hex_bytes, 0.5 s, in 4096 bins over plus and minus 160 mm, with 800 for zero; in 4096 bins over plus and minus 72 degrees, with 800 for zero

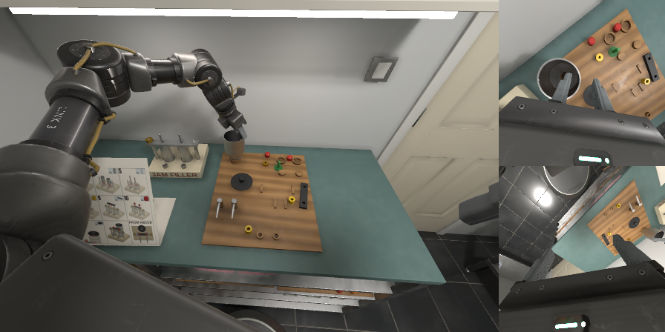R 249 157 55, -10 98 16, -83 -18 54, 110. L -35 452 613, 32 92 23, 60 -1 -80, 38. Base. Head 21 46. Camera 645, 0 72 69, 100 0 0

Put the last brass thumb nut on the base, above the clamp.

800800800800800800000A2AAB0BFB83E89979CA6A800800800800800
